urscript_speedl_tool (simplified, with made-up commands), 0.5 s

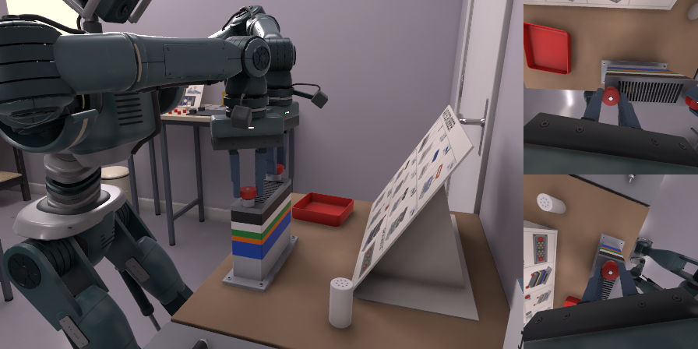R -26 222 635, 0 100 1, -98 0 -18, 27. L 25 223 770, 0 100 1, -52 1 -86, 27. Base. Camera 393, 0 30 95, 100 1 0

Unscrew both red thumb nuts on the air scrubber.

right: speedl(in_tool([-0.001, 0.000, -0.001, 0.00, 0.01, -2.09]), a=5)
right: rq_move(209)
left: speedl(in_tool([-0.001, 0.000, -0.001, 0.00, -0.01, -2.09]), a=5)
left: rq_move(209)
set_base([0.000, 0.000, 0.000])
